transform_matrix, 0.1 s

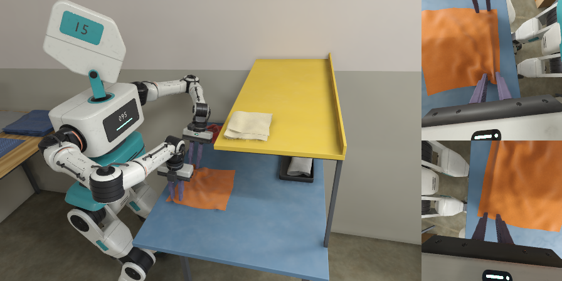R 351 -39 29, -14 4 -99, 99 10 -13, 24. L 329 176 29, -9 -35 -93, -98 -11 14, 24. Base. Camera 887 -815 841, -36 77 -52, 92 37 -9
right matrix: -0.094 0.986 -0.137 0.351 0.994 0.101 0.038 -0.039 0.051 -0.132 -0.990 0.029; gripper: 0.024
left matrix: 0.151 -0.984 -0.093 0.329 -0.932 -0.110 -0.346 0.176 0.330 0.138 -0.934 0.029; gripper: 0.024
base: 0.000 0.000 0.000

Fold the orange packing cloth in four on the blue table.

right matrix: -0.095 0.987 -0.128 0.352 0.994 0.101 0.038 -0.040 0.051 -0.124 -0.991 0.040
left matrix: 0.140 -0.986 -0.088 0.329 -0.942 -0.105 -0.320 0.177 0.306 0.128 -0.943 0.039
